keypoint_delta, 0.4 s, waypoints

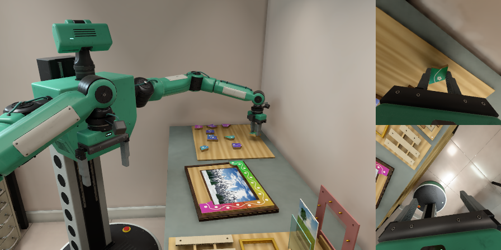R -214 346 605, -1 100 -1, -60 -1 -80, 110. L 385 583 1441, 0 100 1, 46 1 -89, 38. Base. Camera 638, -1 35 94, 100 1 0

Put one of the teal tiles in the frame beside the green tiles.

R500500500500500500500500500 L415483369489500505511501493 B500500500
